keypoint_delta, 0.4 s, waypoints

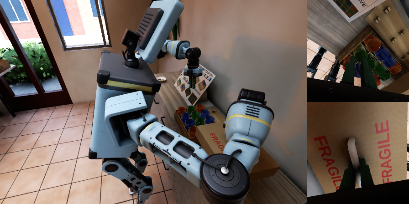R 323 496 427, 0 100 0, -98 0 -21, 11. L 243 466 867, 4 97 -22, 69 -19 -70, 12. Base. Camera 689, -2 56 83, 100 3 0

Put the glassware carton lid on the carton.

R467495638489499496511499502 L482502549509498496493495473 B500500500
